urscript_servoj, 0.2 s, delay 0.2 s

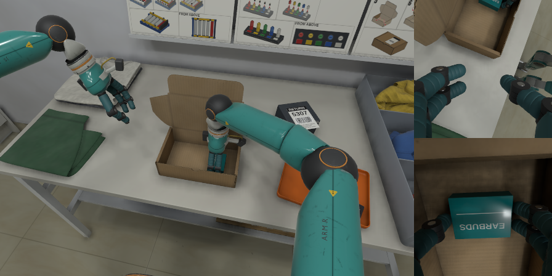R joints 110 38 -84 73 -86 81 57, 580 -55 828, 0 0 -100, -100 -2 0, 71, tips 0 -46 145, 12 42 147, -12 42 147. L joints 122 77 -85 88 -53 79 -124, 549 200 1029, 1 -43 -90, -94 -32 14, 40, tips 0 29 146, 12 -28 147, -12 -28 147. Torso joints 404. Base. Camera 124 -123 1477, 64 14 -76, 21 -98 -1
servoj([1.9167, 0.6717, -1.4583, 1.2741, -1.5010, 1.4122, 0.9861]) # right
rq_move(112) # right
set_thumb([0.000, -0.046, 0.145]) # right
set_index([0.012, 0.042, 0.147]) # right
set_middle([-0.012, 0.042, 0.147]) # right
servoj([2.1376, 1.3521, -1.4766, 1.5329, -0.9240, 1.3720, -2.1560]) # left
rq_move(174) # left
set_thumb([0.000, 0.029, 0.146]) # left
set_index([0.012, -0.028, 0.147]) # left
set_middle([-0.012, -0.028, 0.147]) # left
set_torso([0.404])
set_base([0.000, 0.000, 0.0000])

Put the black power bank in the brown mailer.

servoj([1.9167, 0.6722, -1.4583, 1.2751, -1.5012, 1.4119, 0.9868]) # right
rq_move(100) # right
set_thumb([0.000, -0.048, 0.145]) # right
set_index([0.012, 0.046, 0.147]) # right
set_middle([-0.012, 0.045, 0.147]) # right
servoj([2.1380, 1.3523, -1.4767, 1.5337, -0.9245, 1.3718, -2.1554]) # left
set_middle([-0.012, -0.027, 0.147]) # left
